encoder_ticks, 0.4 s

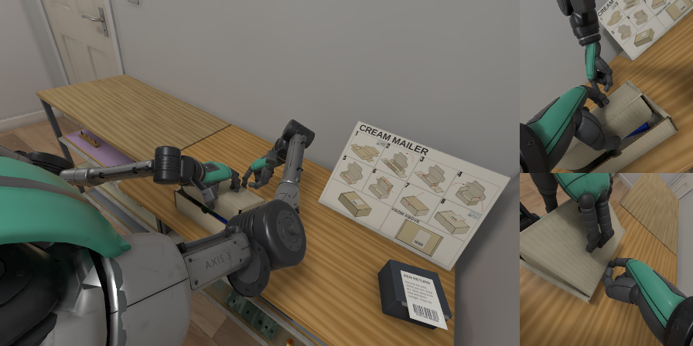R joints 68 13 -50 50 70 -87 -67, 585 -88 844, -2 -25 -97, -6 97 -24, 0, tips 33 78 94, 27 109 121, 5 41 64, -10 37 59, -22 37 54. L joints 31 13 -55 114 -12 -87 53, 466 -36 869, 22 -1 -97, -97 6 -22, 68, tips 15 -4 124, 24 -88 125, 6 -88 125, -10 -40 66, -22 -39 60. Torso joints 258. Base. Camera 96 -361 1354, 67 41 -62, 60 -79 14
2817,2191,1482,2618,2839,1055,1287,0,33,78,94,27,109,121,5,41,64,-10,37,59,-22,37,54,2402,2192,1420,3340,1911,1062,2649,68,15,-4,124,24,-88,125,6,-88,125,-10,-40,66,-22,-39,60,258,0,0,2048

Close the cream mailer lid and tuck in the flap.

2817,2191,1481,2618,2841,1052,1284,0,33,78,95,31,110,121,5,40,64,-10,37,59,-22,37,54,2396,2186,1424,3330,1931,1051,2641,53,15,-11,124,24,-87,125,6,-87,125,-10,-40,67,-21,-39,60,258,0,0,2048
